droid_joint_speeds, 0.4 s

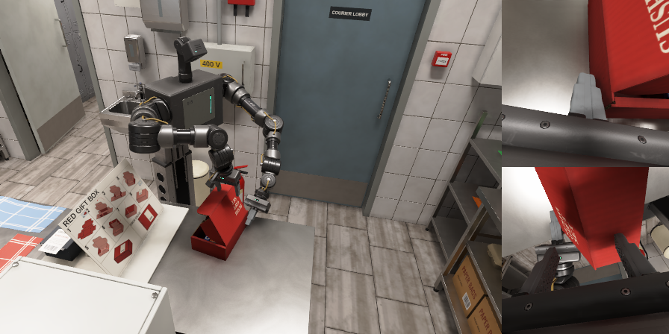R joints 111 41 -109 105 -68 22 53, 513 -241 1099, -4 25 -97, -97 -24 -2, 74. L joints 72 -2 -107 59 -16 13 -109, 583 -188 917, 9 -81 -57, -99 -11 0, 0. Torso joints 818. Base. Camera 1173 -1037 1930, -47 68 -57, 81 59 4

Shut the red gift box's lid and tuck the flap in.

[-0.23, 0.30, 0.01, 0.59, 0.22, -0.67, 0.18, 0.46, 0.00, 0.00, 0.00, -0.01, 0.00, 0.01, 0.00, 1.00, 0.000, 0.000, 0.000, 0.000]
